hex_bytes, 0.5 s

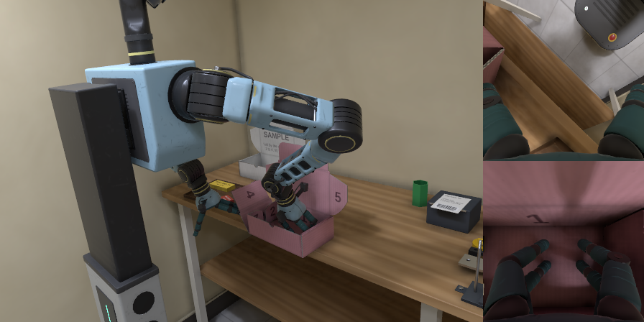R 129 585 1063, 32 91 28, 67 0 -75, 40, tips 19 -28 131, 19 28 131, -19 28 131, -19 -28 131. L -129 608 1188, 36 93 -3, -93 36 10, 112, tips 18 94 113, 19 -95 113, -19 -94 113, -19 92 114. Base. Camera 1410, -3 31 95, 100 10 0

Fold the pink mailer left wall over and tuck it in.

800800800800800800A428008008008008008008008008008008008007576A277B789902AAE0007FF6C58CB8009648FD8008FC8AD8006F38BC800800800
